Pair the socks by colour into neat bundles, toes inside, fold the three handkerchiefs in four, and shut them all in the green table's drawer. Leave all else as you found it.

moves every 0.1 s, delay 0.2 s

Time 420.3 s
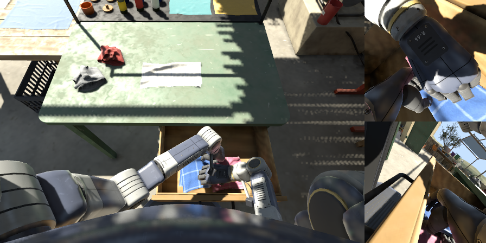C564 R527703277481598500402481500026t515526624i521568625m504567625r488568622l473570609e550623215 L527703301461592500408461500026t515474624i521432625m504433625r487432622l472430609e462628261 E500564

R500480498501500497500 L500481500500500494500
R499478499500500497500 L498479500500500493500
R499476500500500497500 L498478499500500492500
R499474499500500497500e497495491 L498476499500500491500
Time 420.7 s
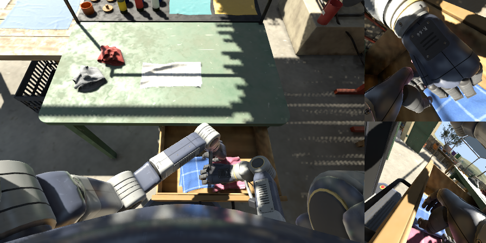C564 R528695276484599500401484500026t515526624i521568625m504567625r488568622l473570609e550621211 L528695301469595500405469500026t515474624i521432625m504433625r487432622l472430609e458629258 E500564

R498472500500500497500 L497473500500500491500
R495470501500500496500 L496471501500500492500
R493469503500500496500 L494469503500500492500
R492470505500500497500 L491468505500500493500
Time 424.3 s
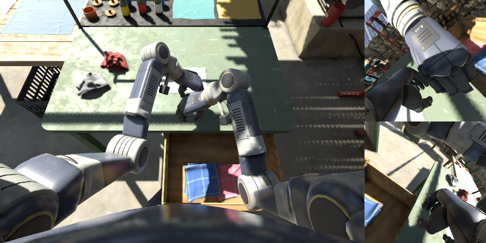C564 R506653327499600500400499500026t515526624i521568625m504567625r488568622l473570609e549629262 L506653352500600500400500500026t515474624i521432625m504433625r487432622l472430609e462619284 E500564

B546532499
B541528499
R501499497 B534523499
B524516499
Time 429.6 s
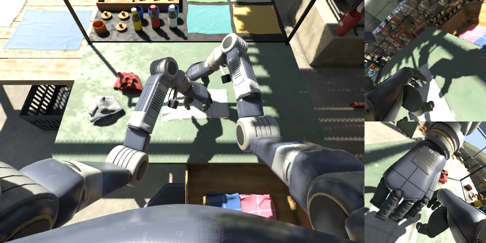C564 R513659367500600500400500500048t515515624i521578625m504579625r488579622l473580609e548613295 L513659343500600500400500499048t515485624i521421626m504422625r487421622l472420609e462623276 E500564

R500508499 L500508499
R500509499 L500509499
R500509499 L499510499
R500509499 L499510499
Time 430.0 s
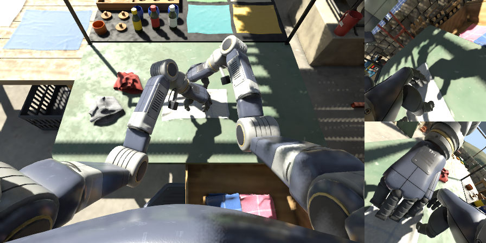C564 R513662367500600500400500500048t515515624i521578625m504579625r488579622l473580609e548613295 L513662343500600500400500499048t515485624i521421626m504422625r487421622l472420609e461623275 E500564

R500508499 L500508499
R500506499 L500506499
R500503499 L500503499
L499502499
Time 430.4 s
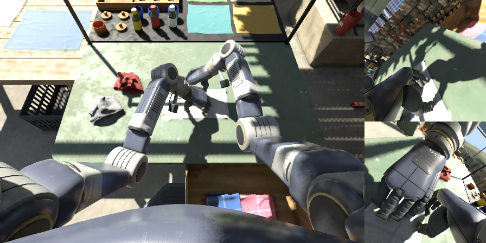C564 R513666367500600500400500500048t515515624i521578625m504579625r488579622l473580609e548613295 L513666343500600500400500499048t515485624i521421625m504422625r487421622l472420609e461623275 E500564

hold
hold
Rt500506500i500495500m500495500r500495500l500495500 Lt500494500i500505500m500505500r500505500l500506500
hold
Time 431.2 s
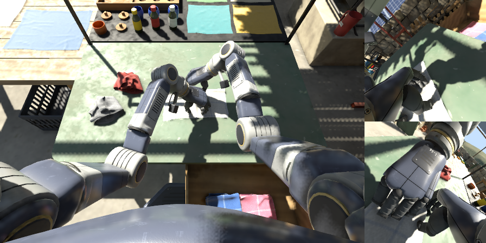C564 R513667367500600500400500500038t515520624i521573625m504573625r488573622l473574609e548613296 L513667344500600500400500499039t515480624i521426625m504427625r487427622l472426609e461623276 E500564

Rt500504500i500496500m500495500r500495500l500495500 Lt500496500i500505500m500505500r500505500l500505500
Rt500504500i500496500m500495500r500495500l500495500 Lt500496500i500505500m500505500r500505500l500505500
Rt500504500i500496500m500495500r500495500l500495500 Lt500496500i500505500m500505500r500505500l500505500
Rt500504500i500496500m500495500r500495500l500495500 Lt500495500i500506500m500505500r500505500l501505500
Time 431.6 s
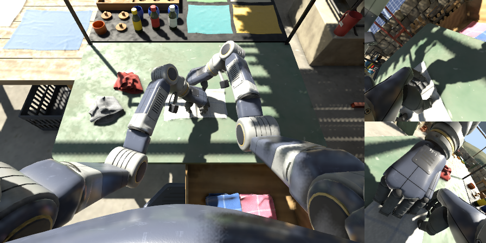C564 R513667368500600500400500500029t515523624i521569625m504566625r488566622l472568609e548613296 L513666344500600500400500499029t515476624i521431626m504434625r487433622l472433609e461623276 E500564

Rt500505500i500496500m500495500r500495500l500495500 Lt500495500i500506500m500505500r500505500l501505500
Rt500505500i500496500m500495500r500495500l500495500 Lt500495500i500506500m500505500r500505500l500505500
Rt500505500i500496500m500495500r500494500l500495500 Lt500495500i500506500m500505500r500505500l500505500
Rt500505500i500495500m500495500r500494500l500495500 Lt500495500i500506500m500505500r500505500l500505500
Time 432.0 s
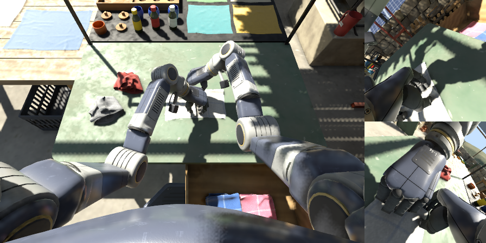C564 R513667368500600500400500500020t515528624i521564625m504560625r488560622l472562609e548613296 L513666344500600500400500499018t515471624i521437626m504440625r487439622l473439609e461623276 E500564

Rt500505500i500495500m500495500r500494500l500495500 Lt500495500i500506500m500505500r500505500l500505500
Rt500506500i500495500m500494500r500494500l500495500 Lt500494500i500507500m500505500r500505500l500505500
Rt500506500i500495500m500494500r500494500l500495500 Lt500494500i500507500m500505500r500505500l500505500
Rt500506500i500495500m500494500r500494500l500495500 Lt500494500i500507499m500505500r500506500l500505500
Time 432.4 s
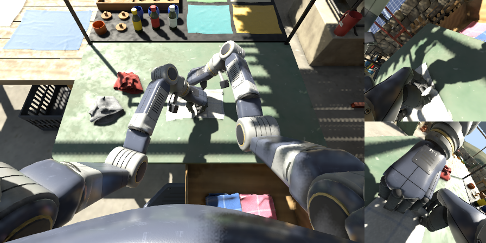C564 R513667368500600500400500500009t515533625i521559625m504554626r488553622l472556609e548613296 L513666344501600500400501499007t515466625i521443626m504446625r487446622l472445609e461623276 E500564

Rt500506500i500495500m500494500l500495500 Lt500494500i500508498m500505500r500506500l500505500
Rt500507499i500494499m500495499 Lt500493500m500505500
Rt500503499i500493499 Lt501491497m500503498
Ri500493499 Lt503476491i499513495m501507496
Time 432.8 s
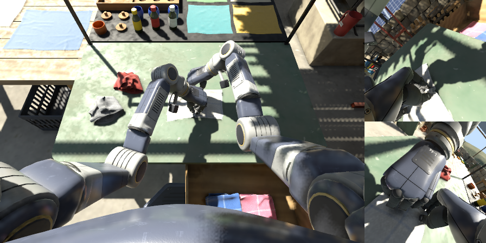C564 R513666368500600500400500500002t515535626i521555626m503550627r488547622l472550609e548613296 L513666344500600500400500499000t514464626i521448626m504449626r487452622l472451609e461623276 E500564

Lt505464483i498520491m501511494
Rt500512497i499495498m501496498 Lt505461480i497522489m501512494
Rt502526491i499489495m501492496
R500502499t504537483i498483492m502489494
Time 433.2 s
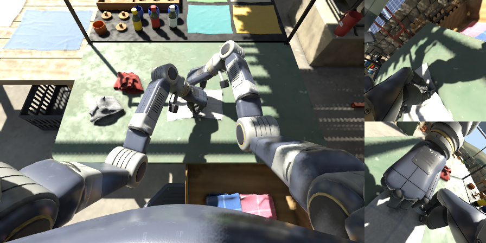C564 R513666368500600500400500500002t515533626i521551626m503549626r488547622l472549609e548613296 L513666344500600500400500499000t514462625i521449626m502450626r487453622l472452609e461623276 E500564

Rt504539480i498481490m502488493
Ri497481491
Rt504537481
hold
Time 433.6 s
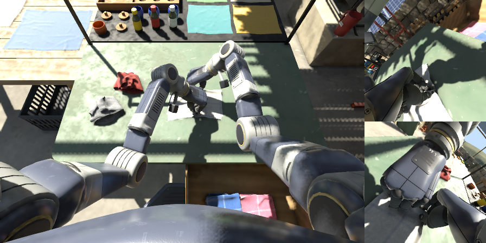C564 R513667368500600500400500500000t516538625i522552626m502547625r488547622l472549609e548612296 L513666344500600500400500499000t513461625i521449626m502451626r487453622l472452609e461623276 E500564

hold
hold
hold
hold
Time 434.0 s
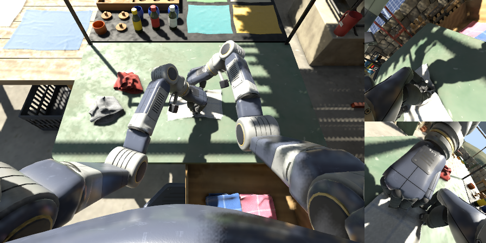C564 R513666368499600500400499500000t516539625i522552626m502546625r488547622l472549609e548612296 L513666344500600500400500499000t513461625i521449626m502451626r487453622l472452609e461623276 E500564

hold
R500497498 L499497498
R500492497 L499492497
R500486498 L500487497
R500482497 L500483497
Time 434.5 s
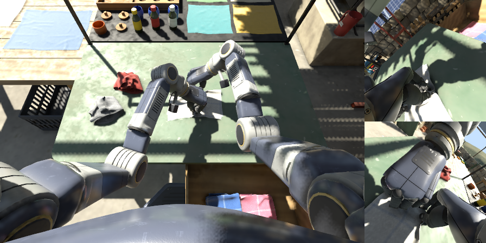C564 R513666367500600500400500500000t516539624i523553626m502546625r488547622l472549609e548613295 L513665343500600500400500499000t513461625i521449626m502450626r487453622l472452609e461623275 E500564

R500480496 L500480496
R500480496 L500479496
R500478497 L500478497
R500477497 L500477497
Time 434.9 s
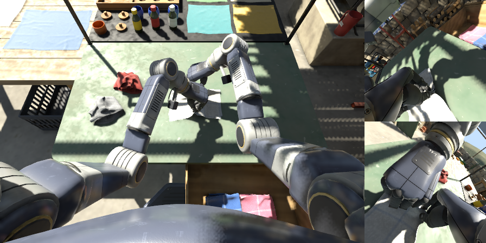C564 R513657366500600500400500500000t516539624i523553626m502546625r488547622l472549609e548613294 L513657342500600500400500499000t513461625i521449626m502450626r487453622l472452609e461623276 E500564

R500476496 L500477496e506497504
R500476496 L500477495
R499476496 L499476496
R499477496 L499477496
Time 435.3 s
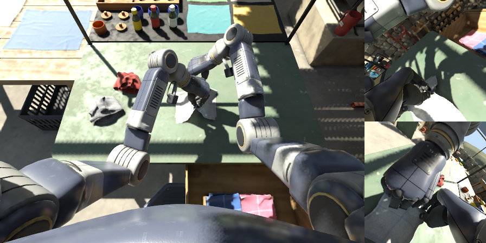C564 R513646365500600500400500500000t516539624i523553626m502546625r488547622l472549609e548613295 L513647341500600500400500499000t513461625i521449626m502450626r487453622l472452609e463622277 E500564

R499478496 L499478496
R500479496 L500479496
R500481496 L500481496
R500483496 L500483496
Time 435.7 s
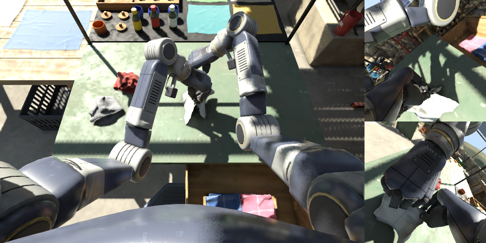C564 R513637363500600500400500500000t516539624i523553626m502546625r488547622l472549609e548612296 L513637339500600500400500499000t513461625i521449626m502450626r487453622l472452609e464621279 E500564

R499485497 L500485496
R499487497 L500488497
L500493498
R500498499
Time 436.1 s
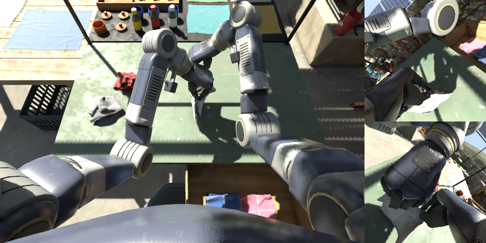C564 R513630362500600500400500500000t516539624i523553626m502546625r488547622l472549609e548611297 L513630338500600500400500499000t513461625i521449626m502450626r487453622l472452609e465619281 E500564

hold
hold
hold
hold
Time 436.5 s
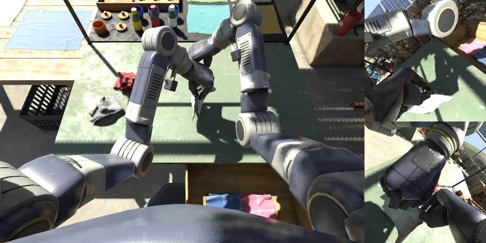C564 R513630362500600500400500500000t516539624i523553626m502546625r488547622l472549609e548611298 L513630338500600500400500499000t513461625i521449626m502450626r487453622l472452609e466619281 E500564

hold
hold
hold
hold
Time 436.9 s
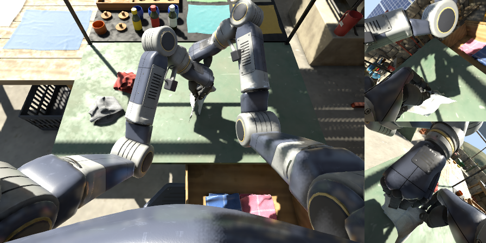C564 R513630362500600500400500500000t516539624i523553626m502546625r488547622l472549609e548611298 L513630338500600500400500499000t513461625i521449626m502450626r487453622l472452609e466619281 E500564

hold
hold
hold
hold
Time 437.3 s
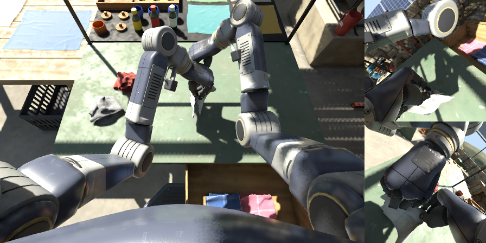C564 R513630362500600500400500500000t516539624i523553626m502546625r488547622l472549609e548611298 L513630338500600500400500499000t513461625i521449626m502450626r487453622l472452609e466619281 E500564

hold
B498496500
B493488500
B488478500
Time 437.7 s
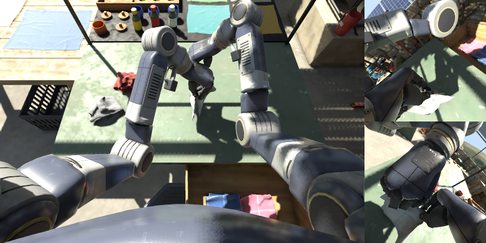C564 R513630362500600500400500500000t516539624i523553626m502546625r488547622l472549609e548611298 L513630338500600500400500499000t513461625i521449626m502450626r487453622l472452609e466619281 E500564

R504498496 B483470499
B479462499
L502499498 B475455499
B473450499
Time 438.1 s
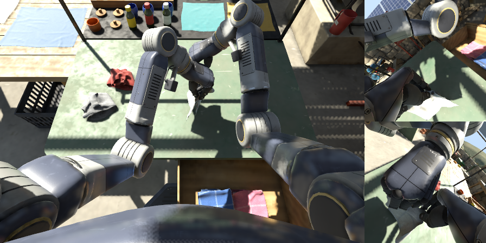C564 R514630362500600500400500500000t516539624i523553626m502546625r488547622l472549609e549611297 L514630338500600500400500499000t513461625i521449626m502450626r487453622l472452609e466619281 E500564

B470447499
B469444499
B468443499
B469443499
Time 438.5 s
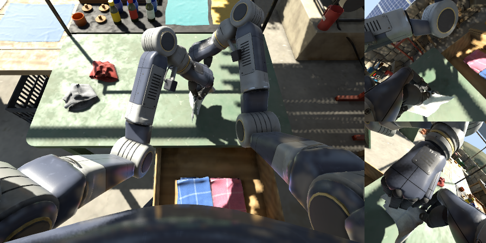C564 R513630362500600500400500500000t516539624i523553626m502546625r488547622l472549609e548611297 L513630338500600500400500499000t513461625i521449626m502450626r487453622l472452609e466619281 E500564

B470445499
B472449499
B474454499
B477460500
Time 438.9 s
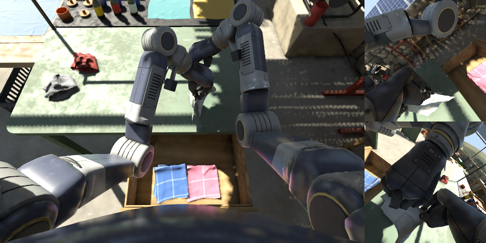C564 R513630362499600500400499500000t516539624i523553626m502546625r488547622l472549609e547611298 L513630338500600500400500499000t513461625i521449626m502450626r487453622l472452609e465619281 E500564

B482467500
B487476499
B491485499
B496493500
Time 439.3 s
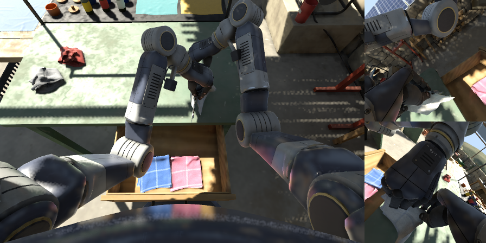C564 R512630363499600500400499500000t516539624i523553626m502546625r488547622l472549609e547611299 L512630339500600500400500499000t513461625i521449626m502450626r487453622l472452609e464619282 E500564

hold
hold
hold
hold
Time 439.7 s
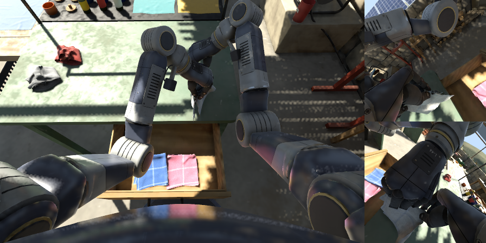C564 R513630362500600500400500500000t516539624i523553626m502546625r488547622l472549609e548610298 L513630338500600500400500499000t513461625i521449626m502450626r487453622l472452609e466619281 E500564

hold
hold
hold
hold
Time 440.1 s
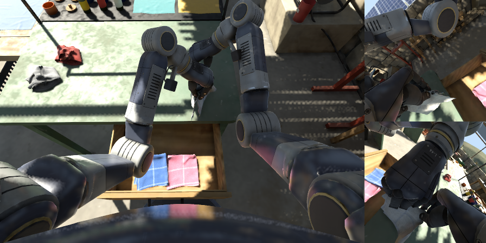C564 R513630362500600500400500500000t516539624i523553626m502546625r488547622l472549609e548611298 L513630338500600500400500499000t513461625i521449626m502450626r487453622l472452609e465619281 E500564

hold
hold
hold
hold
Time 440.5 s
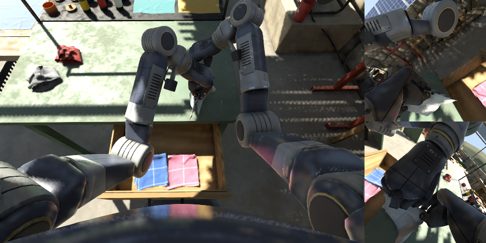C564 R513630362500600500400500500000t516539624i523553626m502546625r488547622l472549609e548611297 L513630338500600500400500499000t513461625i521449626m502450626r487453622l472452609e466619281 E500564

hold
hold
hold
hold
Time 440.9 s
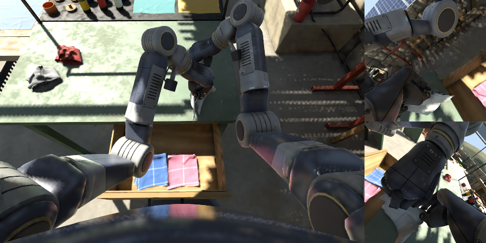C564 R513630362500600500400500500000t516539624i523553626m502546625r488547622l472549609e548611298 L513630338500600500400500499000t513461625i521449626m502450626r487453622l472452609e466619281 E500564

hold
hold
hold
hold
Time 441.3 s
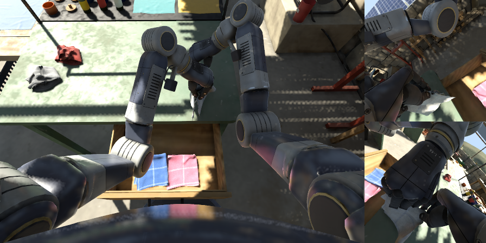C564 R513630362500600500400500500000t516539624i523553626m502546625r488547622l472549609e548611298 L513630338500600500400500499000t513461625i521449626m502450626r487453622l472452609e466619281 E500564

hold
hold
hold
hold
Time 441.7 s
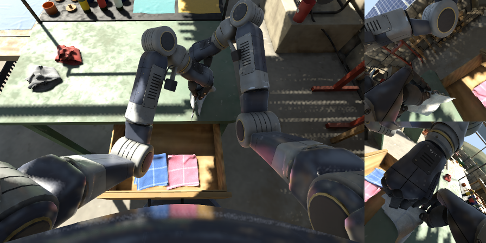C564 R513630362500600500400500500000t516539624i523553626m502546625r488547622l472549609e548611298 L513630338500600500400500499000t513461625i521449626m502450626r487453622l472452609e466619281 E500564

hold
hold
hold
hold
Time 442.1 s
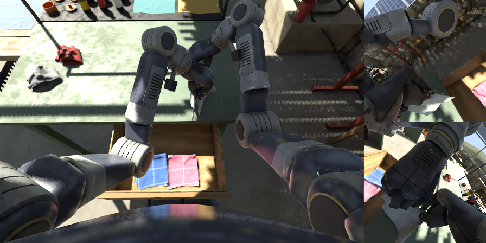C564 R513630362500600500400500500000t516539624i523553626m502546625r488547622l472549609e548611298 L513630338500600500400500499000t513461625i521449626m502450626r487453622l472452609e466619281 E500564

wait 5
R500499493 L500499493
R501499486 L501499486
R502499483 L502499482
R502500482 L502500481
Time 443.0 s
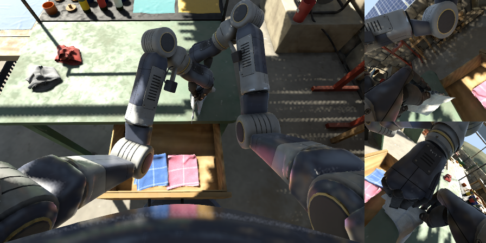C564 R513630359500600500400500500000t516539624i523553626m502546625r488547622l472549609e548612295 L513630335500600500400500499000t513461625i521449626m502450626r487453622l472452609e465620279 E500564

R501500480 L502500481
R501500479500499500500 L501500480
R501500478 L501500478
R501500477 L502501477
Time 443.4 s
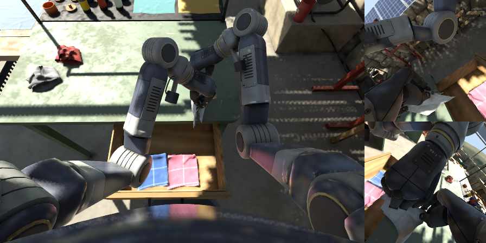C564 R514630351499600501400499500000t516539624i523553626m502546625r488547622l472549609e549617290 L514630327500600500400500499000t513461625i521449626m502450626r487453622l472452609e464623274 E500564

R501500476 L502501476
R501501476 L501501475
R501501475 L501501475
R501501475499499499500 L501501475
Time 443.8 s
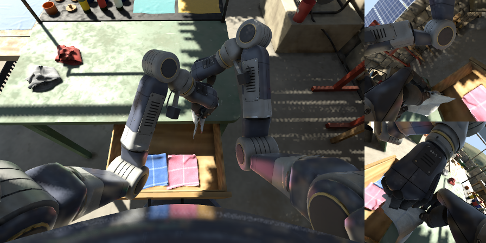C564 R515630341500600501400500499000t516539624i523553626m502546625r488547622l472549609e549621283 L515630317500600500400500499000t513461625i521449626m502450626r487453622l472452609e461626268 E500564

R500502475 L500502474
R500503474 L500503474
R499506473500500500500 L499506473
R499510473 L499510472
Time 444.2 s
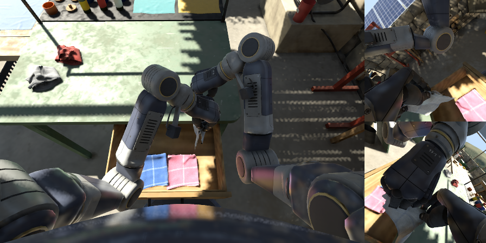C564 R515631332500600500400500499000t516539624i523553626m502546625r488547622l472549609e549624277 L515631308500600500400500499000t513461625i521449626m502450626r487453622l472452609e458628262 E500564

R498515473 L498515473
R498519473 L498518473
R498521475 L498521475
R498522478 L498523478500499500500
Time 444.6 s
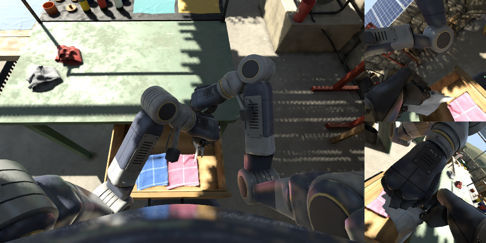C564 R515638318500600500400500499000t516539624i523553626m502546625r488547622l472549609e550629261 L515638295500600500400500500000t513461625i521449626m502450626r487453622l472452609e449630250 E500564

R499524482 L499524481
R501525484 L500524484
R502526486 L502526486
R503527489 L503528488
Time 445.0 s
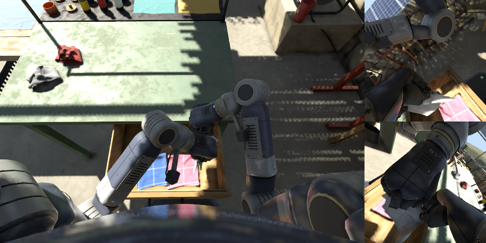C564 R514647311500600500400500499000t516539624i523553626m502546625r488547622l472549609e551630251 L515647287500600500400500499000t513461625i521449626m502450626r487453622l472452609e442630242 E500564

R504528492 L504529491
R506527495 L506527494
R512525497 L511525497500500499500
R516523499500500499500 L515523499
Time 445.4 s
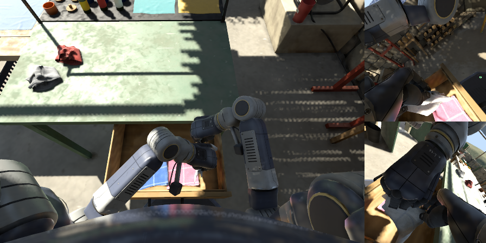C564 R516661307500600500400500499000t516539624i523553626m502546625r488547622l472549609e552630239 L517661283500600500400500499000t513461625i521449626m502450626r487453622l472452609e436629236 E500564

R514523499 L514523499500500498500
R509522499500500498500 L509523499500500497500
R500521499501500495500 L500521499501500496500
R492519499501500494500 L492519499501500495500
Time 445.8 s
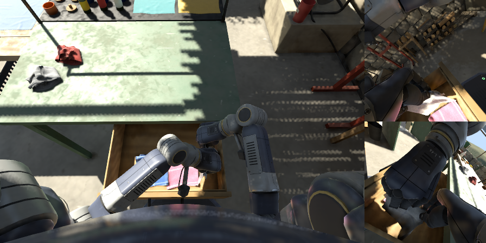C564 R522672306502600499400502499000t516539624i523553626m502546625r488547622l472549609e551630236 L522672283502600499400502499000t513461625i521449626m502450626r487453622l472452609e436629237 E500564

R484515499500500494500 L484516499500500495500
R479511499500500494500 L480512499500500495500
R479509499501500495500 L479509499500499496500
R481508499501500495500 L481508499500499497500e488495489
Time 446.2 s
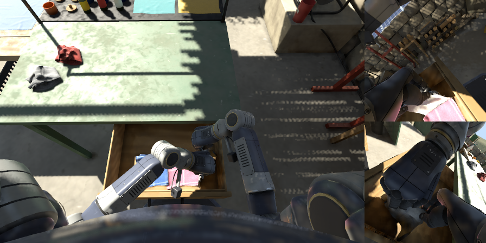C564 R517679307511599500401511499000t516539624i523553626m502546625r488547622l472549609e553630237 L517679283510600500400510499000t513461625i521449626m502450626r487453622l472452609e432627232 E500564

R483506499500500496500 L483507499500500497500
R484506499500500496500 L485506499
R486505499501500497500 L486505499500500498500
R488503499501500497500 L488504499501500498500
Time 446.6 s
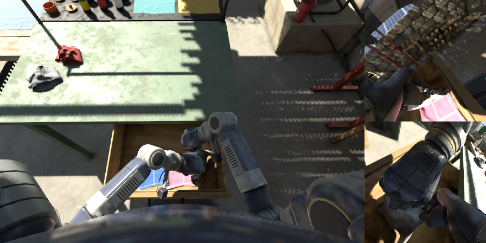C564 R510682306517598500402517499000t516539624i523553626m502546625r488547622l472549609e554630239 L510682283514599500401514499000t513461625i521449626m502450626r487453622l472452609e428626228 E500564

R493501499 L493502499
L498500499
hold
hold
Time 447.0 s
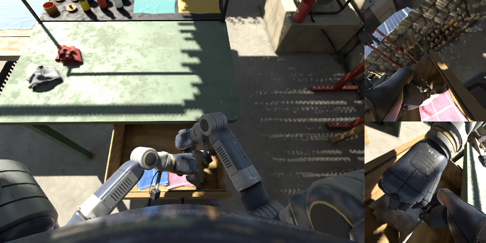C564 R506683306521598501402521499000t516540624i523553626m502546625r488547622l472549609e554630242 L506683283516599501401516499000t513461625i521449626m502450626r487453622l472452609e427624225 E500564

hold
hold
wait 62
R496502499500500499500 L496502499500500499500
R491504499500500498500 L492504499
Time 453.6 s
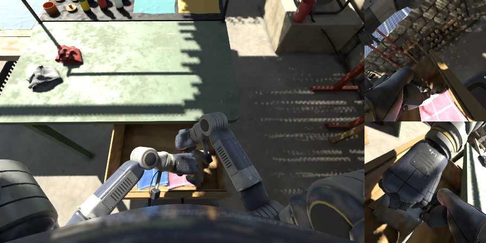C564 R506683306521598501402521499000t516540624i523553626m502546625r488547622l472549609e554630242 L506683283516599501401516499000t513461625i521449626m502450626r487453622l472452609e427624225 E500564

R488505499500500497500 L488505499500500499500
R487506499500500496500 L486506499500500498500
R485507500500500496500 L486508499
R484509499500500496500 L485509499500500499500
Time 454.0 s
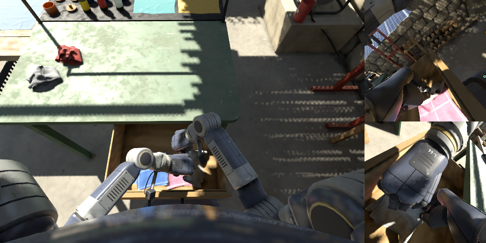C564 R501686306526597500403526499000t516540624i523553626m502546625r488547622l472549609e553631245 L501685283518598501402518499000t513461625i521449626m502450626r487453622l472452609e426623223 E500564

R485510499500500496500 L485510499
R485511499501500496500 L485512499
R485512499501500497500 L486513499
R486513499500500497500 L487513498
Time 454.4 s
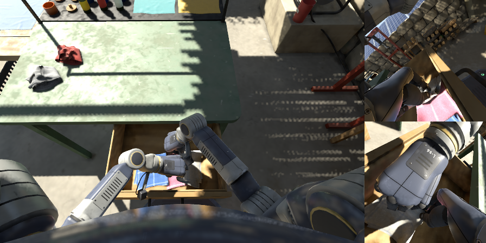C564 R495690306532595500405532499000t516540624i523553626m502546625r488547622l472549609e552630251 L495690282519598501402519499000t513461625i521449626m502450626r487453622l472452609e425623221 E500564

R488514499500500497500 L488513499
R489514499500500497500 L489514499500500500500
R490513499500500498500 L491513499
R492511499501500498500 L492512499
